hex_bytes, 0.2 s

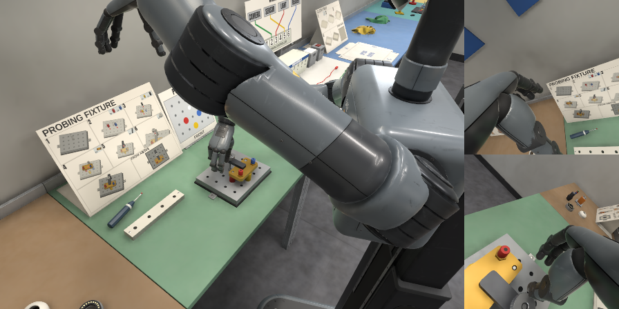R -1 686 805, 0 100 0, -41 0 -91, 40, tips 18 20 124, 26 77 125, 6 77 124, -13 40 67. L -203 250 679, 0 100 0, 98 0 -22, 96, tips 17 13 122, 29 -106 123, 6 -107 125, -18 -107 121. Base. Camera 783, 3 63 78, 100 -4 0

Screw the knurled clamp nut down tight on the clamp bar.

7887838068008008008BC7FE7ED7F7800800800800800800800800800800800800800800800000800800800800800800800800800800800800800800800
